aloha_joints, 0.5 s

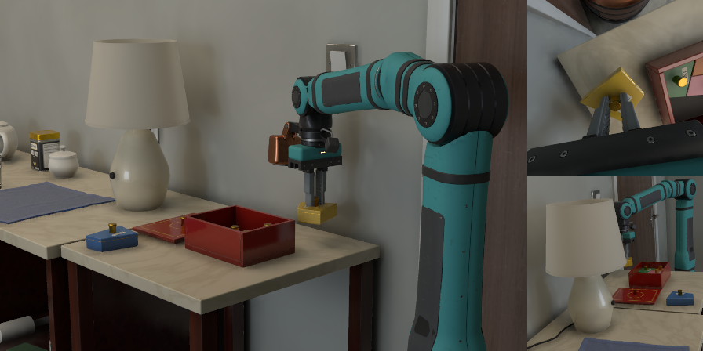R joints 8 -8 107 0 80 -14, 573 -71 101, 0 0 -100, -11 99 0, 17. Camera -1001 884 540, 87 -46 -21, -47 -88 0
[0.136, -0.131, 1.874, -0.003, 1.399, -0.248, 0.15]

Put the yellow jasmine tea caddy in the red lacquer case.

[-0.050, -0.081, 1.772, 0.001, 1.450, -0.514, 0.00]
